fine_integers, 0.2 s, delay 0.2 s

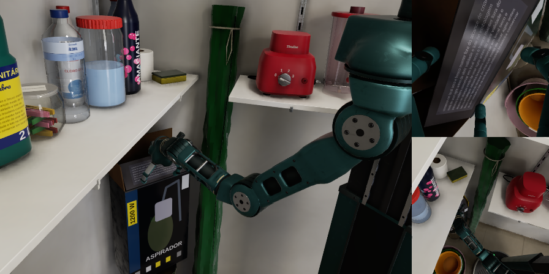R 188 -658 896, -3 -55 -84, 4 83 -55, 119, tips 0 -68 152, 59 34 152, -59 34 152. Camera 628 292 1502, -51 -75 -42, -84 54 5
18833,-65773,89559,-779,-29905,8936,11905,0,-6821,15213,5857,3381,15205,-5857,3382,15205

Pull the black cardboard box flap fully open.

18697,-63826,89121,-793,-29769,9525,11951,0,-6835,15211,5876,3415,15201,-5878,3416,15200
